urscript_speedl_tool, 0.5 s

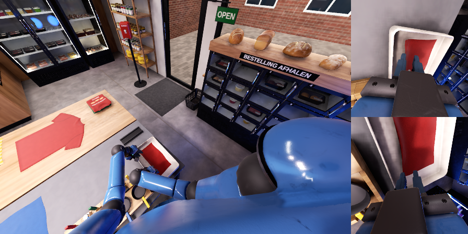R -138 878 223, 31 90 31, 65 -43 63, 20. L -278 878 365, 31 90 31, 64 -44 63, 20. Base. Camera 938, 0 77 64, 100 0 0

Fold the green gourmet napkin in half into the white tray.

speedl(in_tool([0.008, 0.084, -0.097, 0.45, 0.02, -0.08]), a=5) # right
rq_move(163) # right
speedl(in_tool([0.002, 0.071, -0.102, 0.45, 0.03, -0.08]), a=5) # left
rq_move(163) # left
set_base([0.000, 0.000, 0.000])
